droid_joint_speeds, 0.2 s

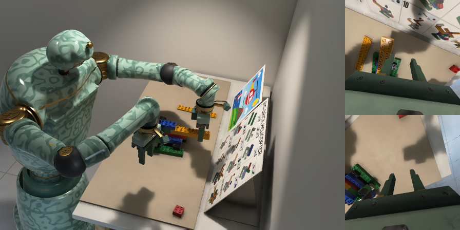R joints 117 20 -81 94 -126 126 36, 530 -58 157, 1 0 -100, -11 -99 0, 40. L joints 106 24 -69 69 135 -139 -64, 644 178 139, 0 0 -100, 33 -94 0, 43. Torso joints 168. Base. Camera 975 -926 1084, -31 74 -60, 90 43 7

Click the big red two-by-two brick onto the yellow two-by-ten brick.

[0.00, -0.02, -0.01, -0.03, 0.00, 0.00, -0.01, 0.63, -0.01, 0.00, 0.01, -0.02, -0.01, 0.00, -0.02, 0.60, 0.000, 0.005, -0.082, -0.57]
